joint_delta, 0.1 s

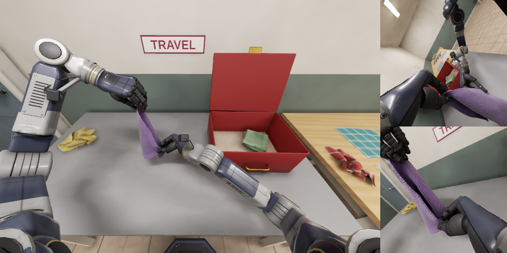R joints 25 38 -72 109 26 -49 84, 454 130 975, -3 87 -49, 100 4 2, 0, tips 14 37 126, 20 53 126, 1 51 127, -13 47 121, -28 49 109. L joints 44 83 -42 75 118 -101 -69, 489 173 1156, 26 -35 -90, 31 91 -26, 0, tips 18 -38 125, 21 -51 126, 8 -51 127, -12 -47 121, -28 -49 109. Torso joints 537. Base. Head 0 42. Camera 117 1 1405, 74 0 -67, 0 -100 0

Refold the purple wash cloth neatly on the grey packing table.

R499531504500519475488499t506542479i499479490m504486492r500500500l501499500 L525488500550470545557500t502462481i497523489m496513493r500500500l501499500 B500500500
